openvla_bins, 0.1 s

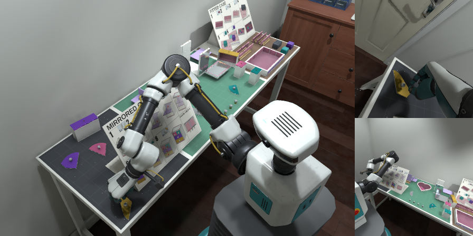R -202 293 1054, -16 59 79, -75 45 -49, 0, tips 15 36 124, 16 55 125, 6 43 74, -10 40 66, -21 39 59. Base. Camera 997, 3 -71 -70

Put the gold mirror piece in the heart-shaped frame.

131 128 127 129 124 125 35 128 128 128 128 127 127 128 128 128 128 128 128 128 128 128 128 128 128
